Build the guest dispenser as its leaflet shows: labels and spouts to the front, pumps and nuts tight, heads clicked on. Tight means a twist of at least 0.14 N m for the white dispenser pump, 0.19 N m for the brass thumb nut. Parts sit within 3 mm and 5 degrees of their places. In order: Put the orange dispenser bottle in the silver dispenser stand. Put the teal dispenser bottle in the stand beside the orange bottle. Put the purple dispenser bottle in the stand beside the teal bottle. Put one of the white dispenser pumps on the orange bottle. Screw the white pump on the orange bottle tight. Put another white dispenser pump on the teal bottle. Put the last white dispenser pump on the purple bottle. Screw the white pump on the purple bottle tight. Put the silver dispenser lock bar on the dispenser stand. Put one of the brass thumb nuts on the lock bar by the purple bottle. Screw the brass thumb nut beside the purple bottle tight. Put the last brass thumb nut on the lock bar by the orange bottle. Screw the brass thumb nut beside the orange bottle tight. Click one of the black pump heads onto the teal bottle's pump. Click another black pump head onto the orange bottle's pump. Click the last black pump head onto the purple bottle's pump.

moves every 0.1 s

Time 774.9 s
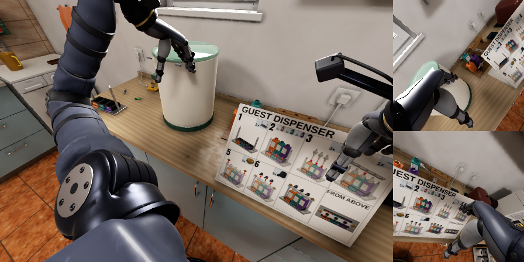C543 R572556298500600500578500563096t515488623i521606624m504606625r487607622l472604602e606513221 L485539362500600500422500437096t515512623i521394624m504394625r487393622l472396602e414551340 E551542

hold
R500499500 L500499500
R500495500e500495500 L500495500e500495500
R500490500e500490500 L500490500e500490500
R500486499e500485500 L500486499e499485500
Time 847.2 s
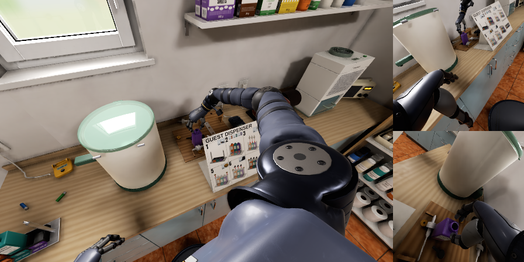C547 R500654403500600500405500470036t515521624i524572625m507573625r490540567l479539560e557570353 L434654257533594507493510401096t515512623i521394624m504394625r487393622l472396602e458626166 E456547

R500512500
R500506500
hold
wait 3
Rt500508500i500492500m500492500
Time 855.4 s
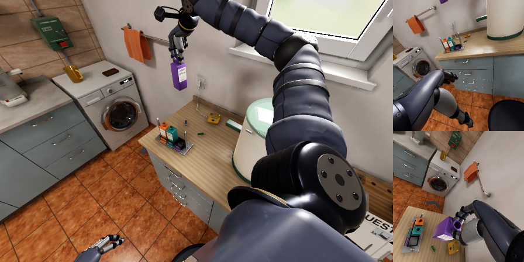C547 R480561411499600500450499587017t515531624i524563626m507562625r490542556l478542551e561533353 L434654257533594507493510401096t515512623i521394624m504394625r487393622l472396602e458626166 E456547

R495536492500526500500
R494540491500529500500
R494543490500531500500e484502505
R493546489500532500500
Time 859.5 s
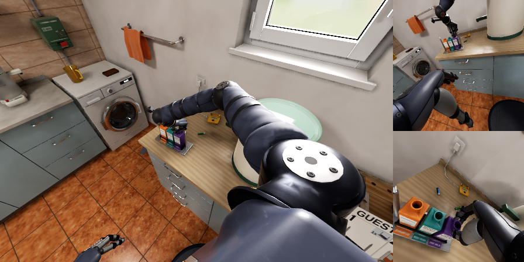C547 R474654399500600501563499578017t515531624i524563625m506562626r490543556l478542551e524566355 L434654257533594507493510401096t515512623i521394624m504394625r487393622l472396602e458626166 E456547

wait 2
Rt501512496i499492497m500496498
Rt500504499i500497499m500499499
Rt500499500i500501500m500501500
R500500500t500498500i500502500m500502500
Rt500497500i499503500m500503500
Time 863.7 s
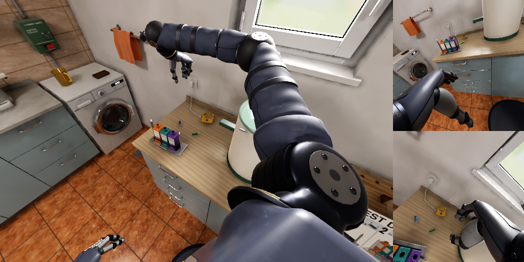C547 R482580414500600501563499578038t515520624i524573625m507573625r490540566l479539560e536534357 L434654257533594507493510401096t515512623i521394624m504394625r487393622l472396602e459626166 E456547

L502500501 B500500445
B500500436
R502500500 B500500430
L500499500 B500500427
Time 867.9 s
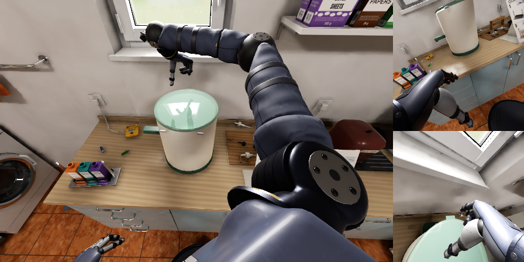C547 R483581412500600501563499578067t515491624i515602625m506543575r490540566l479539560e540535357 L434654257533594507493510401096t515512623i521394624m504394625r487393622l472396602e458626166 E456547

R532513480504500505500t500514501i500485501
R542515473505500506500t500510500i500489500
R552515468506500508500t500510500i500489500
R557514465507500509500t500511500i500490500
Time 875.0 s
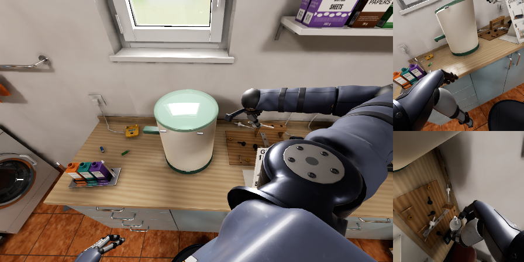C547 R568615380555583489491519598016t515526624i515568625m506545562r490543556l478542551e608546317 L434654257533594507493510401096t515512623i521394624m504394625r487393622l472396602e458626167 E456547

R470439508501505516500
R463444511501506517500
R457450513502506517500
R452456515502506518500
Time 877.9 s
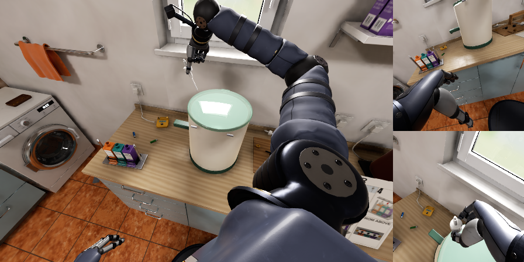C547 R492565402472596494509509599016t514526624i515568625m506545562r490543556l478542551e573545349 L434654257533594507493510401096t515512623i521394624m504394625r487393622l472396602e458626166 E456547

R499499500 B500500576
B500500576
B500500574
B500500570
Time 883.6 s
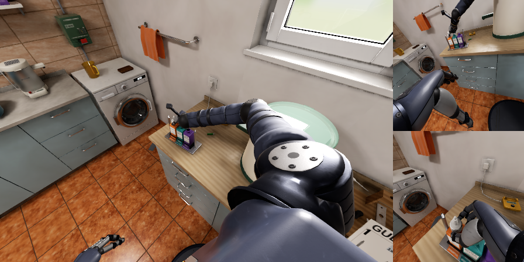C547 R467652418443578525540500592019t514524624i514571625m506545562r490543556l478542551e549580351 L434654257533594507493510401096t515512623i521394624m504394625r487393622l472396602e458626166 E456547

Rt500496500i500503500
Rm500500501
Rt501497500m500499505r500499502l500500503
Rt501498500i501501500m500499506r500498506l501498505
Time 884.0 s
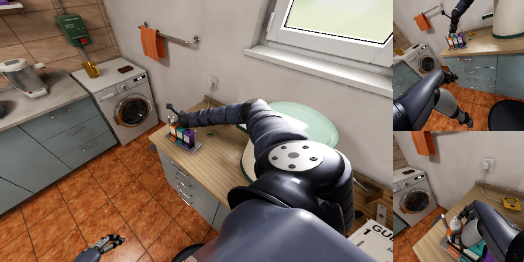C547 R467652418443578525540500592023t515521624i514573625m506545564r490543556l478542551e549580351 L434654257533594507493510401096t515512623i521394624m504394625r487393622l472396602e458626166 E456547

Rm500500506r500498504l501497506
Rt500499500i500501500m500500506r500498506l500499503
Rm500499505r500499505l500500502
Rm500499504l500500502
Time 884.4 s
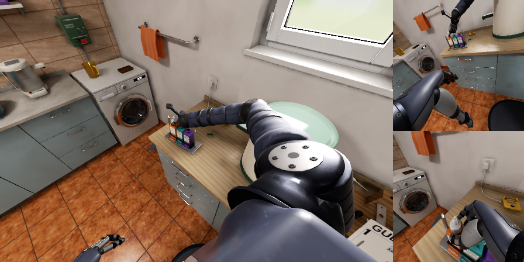C547 R467652418443578525540500592025t515519624i515574625m506544573r490540564l478540557e549580351 L434654257533594507493510401096t515512623i521394624m504394625r487393622l472396602e458626166 E456547

Rr500500502
Rr500500501
R500500500500500499500r500500501l501500501
R499499500499500496500
R498497501497500493500
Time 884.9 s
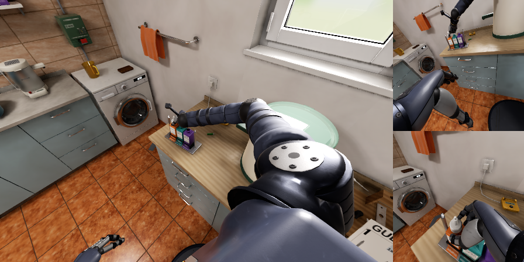C547 R467652418446581524540500592025t515519624i515574625m506543574r490540566l479540559e548579352 L434654257533594507493510401096t515512623i521394624m504394625r487393622l472396602e458626166 E456547

R498494501495500490500
R497492501494500486500
R496493502493500482500
R496496502491500479500
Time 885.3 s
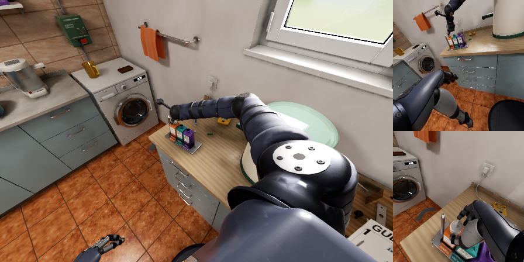C547 R467650419466593515540500592025t515519624i515574625m506543574r490540566l479540559e541576354 L434654257533594507493510401096t515512623i521394624m504394625r487393622l472396602e458626166 E456547

R495498502491500479500
R495499502492500481500
R497499501494500485500
R498499500496500489500
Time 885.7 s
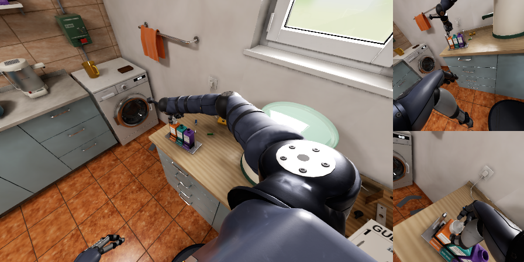C547 R466650419490599504540500592025t515519624i515574625m506543574r490540566l479540559e527574354 L434654257533594507493510401096t515512623i521394624m504394625r487393622l472396602e458626166 E456547

R500499500498500494500
hold
hold
hold
Rt500505500i500496500
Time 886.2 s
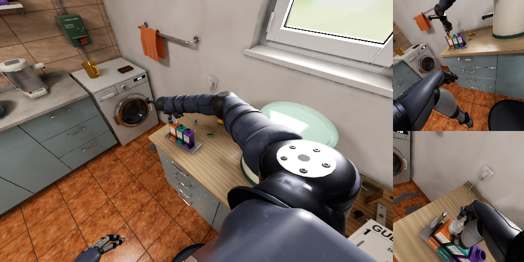C547 R466650419494600503540500592025t515519624i515574625m506543574r490540566l479540559e524574353 L434654257533594507493510401096t515512623i521394624m504394625r487393622l472396602e458626166 E456547

hold
Ri500496500
Rt500504500i500496500
Rt500504500i500496500
Rt500499500i500498500
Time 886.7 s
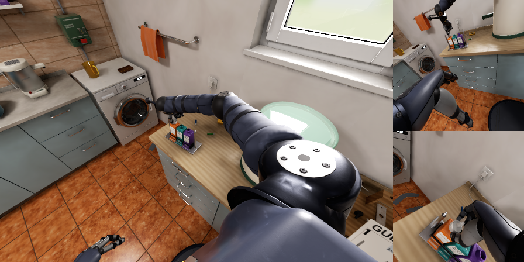C547 R466650419494600503540500592017t515524624i515570625m506543574r490540566l479540559e524574353 L434654257533594507493510401096t515512623i521394624m504394625r487393622l472396602e458626166 E456547

Rt500504499i501496499r500500499
Rt500509498i501491498m500500497r500500497l500500498
Rt501514497i502488497
Rm500500497r500500497l501500497
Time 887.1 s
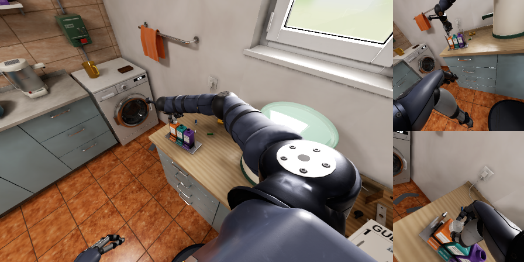C547 R466650419494600503540500592015t515526624i516568625m507543571r490540564l479540557e524574353 L434654257533594507493510401096t515512623i521394624m504394625r487393622l472396602e458626166 E456547

Rt501513497i501488497m500500497r500500497
Rm500500497r500500497l501501498
Rm500500497r500500497l500500498
Rm500500497r500500497l500500498
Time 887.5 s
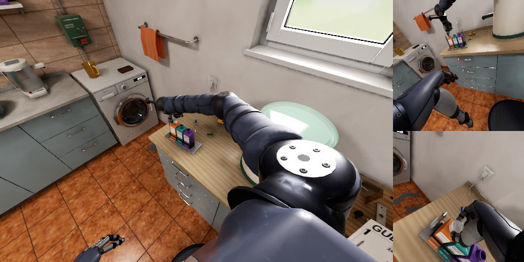C547 R466650419494600503540500592015t515526624i515568625m507543568r490540561l479540555e524574353 L434654257533594507493510401096t515512623i521394624m504394625r487393622l472396602e458626166 E456547

hold
Rm500500497r500501497l500501498
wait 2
Rm500501498r499501499l500501499
hold
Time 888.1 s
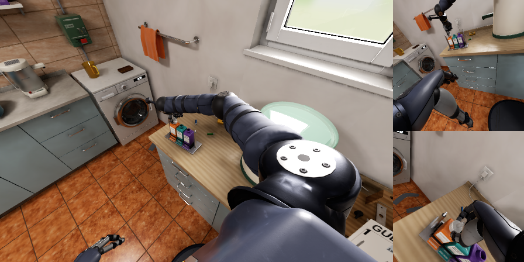C547 R466650419494600503540500592015t515526624i515568625m507544563r490541557l478541552e524574353 L434654257533594507493510401096t515512623i521394624m504394625r487393622l472396602e458626166 E456547

hold
Rt500507498i501494498m500499502r500499501l500499501
Rt500496500i500504500m500499503r501499502l500499502
R500500500t498495500i502505500m500499504r501499503l501499503
Rt492497500i508502500m500500503r500500503
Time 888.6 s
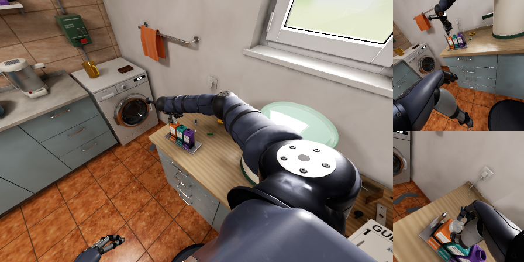C547 R466650419494600503540500592021t514522624i516572625m507543566r491540559l478541554e524574353 L434654257533594507493510401096t515512623i521394624m504394625r487393622l472396602e458626166 E456547

Rt486502500i514497500
Rt483507500i515493500m500500502r500500502l500500501
Rt489509500i511492500l500500501
Rt498511500i502491499m500500502l500500501
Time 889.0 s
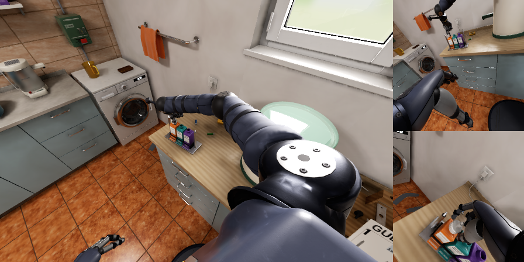C547 R466650419494600503540500592010t496529624i533565625m507543569r490540561l478540555e524574353 L434654257533594507493510401096t515512623i521394624m504394625r487393622l472396602e458626166 E456547

R500500500t507513500i495488498r500500501
Rt511514499i492486497l500500501
Rt512508500i493490497
Rt512508499m500500501r500500501
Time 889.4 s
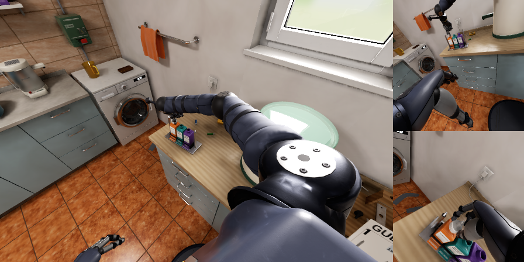C547 R466650419494600503540500592006t500532625i530561625m507543570r490540562l478540556e524574353 L434654257533594507493510401096t515512623i521394624m504394625r487393622l472396602e458626166 E456547

Rt512508499i493491496
Rt513510498i493491496
Rt513511497i492491496
Rt514512496i493490496l501500501
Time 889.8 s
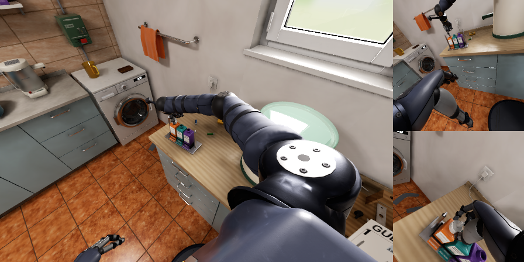C547 R466650419494600503540500592012t506527625i523565625m507543570r490540563l478540557e524574353 L434654257533594507493510401096t515512623i521394624m504394625r487393622l472396602e458626166 E456547

Rt513513496i494489496
Rt511515495i495488496
Ri496487496
Rt502500499i496502500
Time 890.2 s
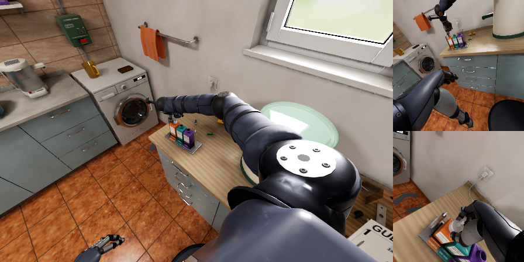C547 R466650419494600503540499592015t515525625i516567625m507543570r491540563l479540557e524574353 L434654257533594507493510401096t515512623i521394624m504394625r487393622l472396602e458626166 E456547

Rt500497499i498505500
Rt499496499i500505500
Rt495498500i505503500
Rt488501500i512499500
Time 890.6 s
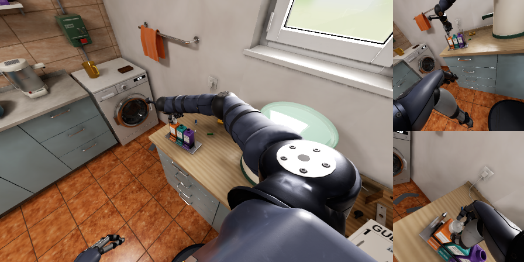C547 R466650419494600503540500592021t512521624i518572625m507543570r491540563l479540557e524574353 L434654257533594507493510401096t515512623i521394624m504394625r487393622l472396602e458626166 E456547

Rt483506500i516494500
Rt485509500i514492500
Rt494510500i506491499
Rt504512500i497489498
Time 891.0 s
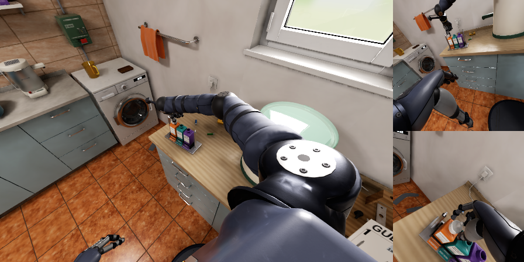C547 R466650419494600503540500592007t496531624i533563624m507543570r491540563l479540557e524574353 L434654257533594507493510401096t515512623i521394624m504394625r487393622l472396602e458626166 E456547

Rt511514499i492487497
Rt513509500
hold
Rt513508499i494491496
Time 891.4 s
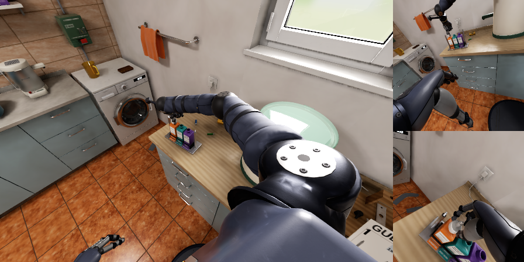C547 R466650419494600503540500592006t500532625i530562625m507543570r491540563l479540557e524574353 L434654257533594507493510401096t515512623i521394624m504394625r487393622l472396602e458626166 E456547

R500501500i493490496
Rt513509497i492490496
Rt514511497i492490496
Rt514512496i492490496
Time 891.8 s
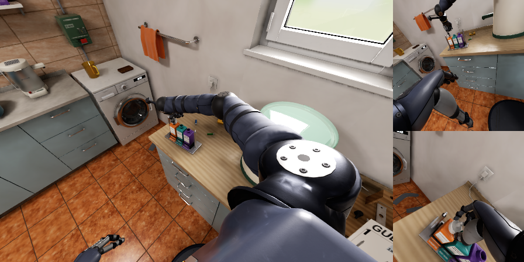C547 R466650419494600503540500592013t507526625i522565625m507543570r491540563l479540557e524574353 L434654257533594507493510401096t515512623i521394624m504394625r487393622l472396602e458626166 E456547

Rt513514496i494489496
Ri496488496
Rt504501499i496501500
Rt502498499i498504500
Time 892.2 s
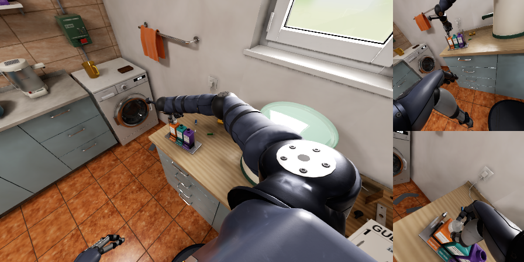C547 R466650419494600503540499592017t514524625i515568625m507543570r491540563l479540557e524574353 L434654257533594507493510401096t515512623i521394624m504394625r487393622l472396602e458626166 E456547

Rt501497499i499505500
Rt498498500i503504500
Rt491500500i509501500
Rt485504500i515496500
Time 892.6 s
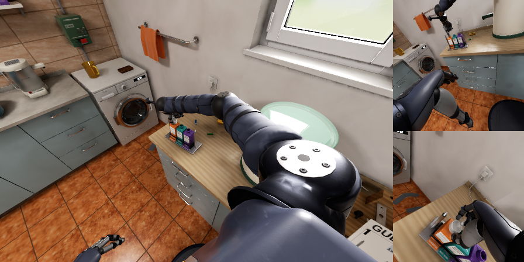C547 R466650419494600503540500592021t509522624i521572625m507543570r491540563l479540557e524574353 L434654257533594507493510401096t515512623i521394624m504394625r487393622l472396602e458626166 E456547

Rt483508500i515492500
Rt490509500i509491500
Rt500511500i500490499
Rt509514499i494487497
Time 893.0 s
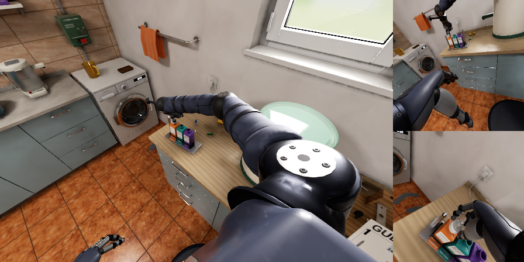C547 R466650419494600503540500592005t498532625i532561625m507543570r491540563l479540557e524574353 L434654257533594507493510401096t515512623i521394624m504394625r487393622l472396602e458626166 E456547

Rt511514498i492487496
Rt512508500i493490497
Rt512507500
Rt513508499i493491496
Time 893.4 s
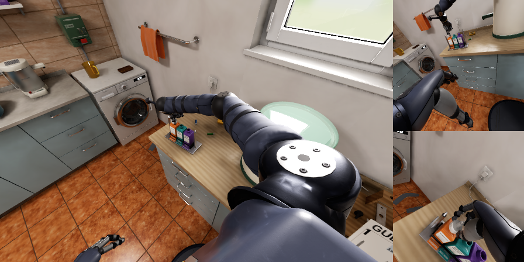C547 R466650419494600503540500592007t500531625i529562625m507543570r491540563l479540557e524574353 L434654257533594507493510401096t515512623i521394624m504394625r487393622l472396602e458626166 E456547

Rt514509498i493490496
Rt514510497i492490496
Rt514512496i493490496
Rt512514496i493489496
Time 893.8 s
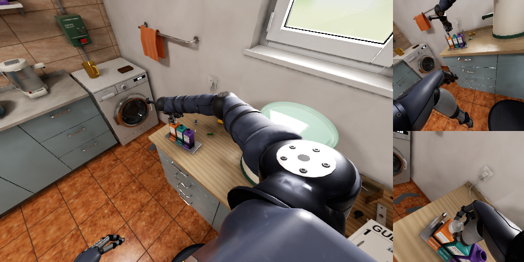C547 R466650419494600503540500592014t510526625i521566625m507543570r491540563l479540557e524574353 L434654257533594507493510401096t515512623i521394624m504394625r487393622l472396602e458626166 E456547

Rt510515495i495488496
Rt508516495
Rt502499499i498503500
Rt500496499i499506500
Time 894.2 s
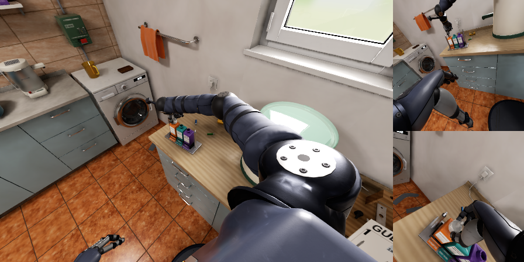C547 R466650419494600503540499592017t516524624i515569625m507543570r491540563l479540557e524574353 L434654257533594507493510401096t515512623i521394624m504394625r487393622l472396602e458626166 E456547

Rt498496500i500505500
R500500500t493498500i506502500
Rt487503500i513498500
Rt483507500i516493500
